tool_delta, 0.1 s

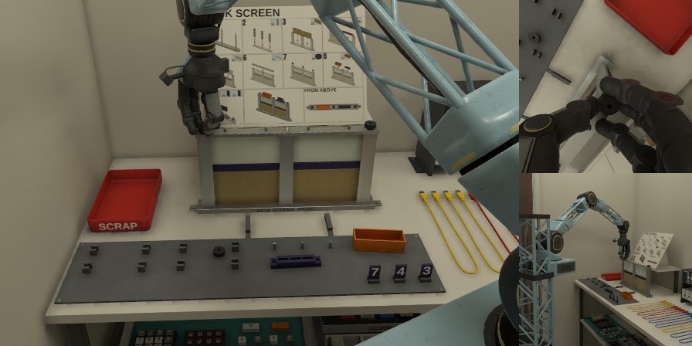R -135 520 1090, -4 100 6, -55 -7 83, 22, tips 0 -18 175, 30 2 174, 0 27 178, -30 -3 174. Base. Camera 761, -1 52 86, 100 1 0

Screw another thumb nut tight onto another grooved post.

R501502499500500502485t500527486i500494497m500480493r500493497
